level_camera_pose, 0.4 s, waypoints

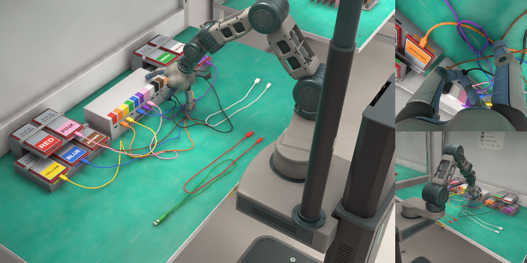R -107 1130 1547, -39 88 25, -57 -2 -82, 0, tips 0 -8 156, 97 0 156, 0 8 156, -97 0 156. Base. Camera 1201, 0 64 77, 100 0 0
R473783637461588525443498418000t500500500i500500500m500500500r500500500 B500500500

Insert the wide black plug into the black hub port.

R468783641459589522444495417000t500513492m500479486r501500500
